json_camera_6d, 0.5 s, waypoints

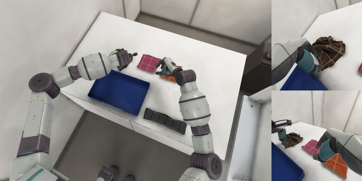R 149 -141 1026, -49 19 85, 8 -96 26, 11, tips 22 36 153, 23 81 155, 9 54 93. L -134 -199 1148, -2 40 92, 59 74 -31, 26, tips 21 -26 153, 22 -91 155, 8 -54 93. Base. Camera 1847, -4 -36 -93
{"right": {"position": [0.149, -0.141, 1.026], "rotation": [-0.868, -0.195, -0.457, 0.077, -0.962, 0.263], "gripper": 0.011, "thumb": [0.022, 0.036, 0.153], "index": [0.023, 0.081, 0.155], "middle": [0.009, 0.054, 0.093]}, "left": {"position": [-0.134, -0.199, 1.148], "rotation": [0.805, -0.538, 0.249, 0.593, 0.743, -0.312], "gripper": 0.026, "thumb": [0.021, -0.026, 0.153], "index": [0.022, -0.091, 0.155], "middle": [0.008, -0.054, 0.093]}, "base": [0.000, 0.000, 0.000]}

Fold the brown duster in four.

{"right": {"position": [0.149, -0.141, 1.026], "rotation": [-0.868, -0.195, -0.457, 0.077, -0.962, 0.264], "gripper": 0.011, "thumb": [0.022, 0.035, 0.153], "index": [0.023, 0.081, 0.155], "middle": [0.009, 0.054, 0.092]}, "left": {"position": [-0.131, -0.193, 1.151], "rotation": [0.806, -0.531, 0.263, 0.592, 0.738, -0.323], "gripper": 0.026, "thumb": [0.022, -0.026, 0.154], "index": [0.022, -0.091, 0.155], "middle": [0.008, -0.054, 0.093]}, "base": [0.000, 0.000, 0.000]}
